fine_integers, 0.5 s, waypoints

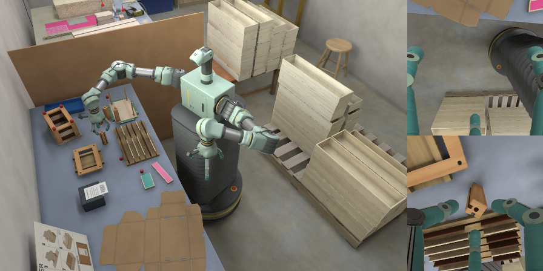R 539 -402 130, 0 0 -100, -92 -39 0, 52, tips 0 -34 147, 30 17 147, -30 17 147. L 382 354 320, 0 0 -100, 24 -97 0, 142, tips 0 82 147, 71 -41 147, -71 -41 147. Base. Camera 1040 986 1444, -50 -49 -72, -71 71 0
53898,-40233,13002,26204,-17300,-53,5206,0,-3400,14674,2959,1685,14680,-2956,1687,14680,38160,35366,31967,31158,3847,-53,14210,0,8201,14657,7109,-4105,14653,-7110,-4103,14653,0,0,0

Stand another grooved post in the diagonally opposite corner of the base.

53838,-40385,8105,26201,-17300,-53,5249,0,-3397,14678,2995,1756,14656,-2991,1757,14656,38148,35366,31972,31151,3845,-57,14210,0,8201,14657,7109,-4105,14653,-7110,-4103,14653,5,3,0
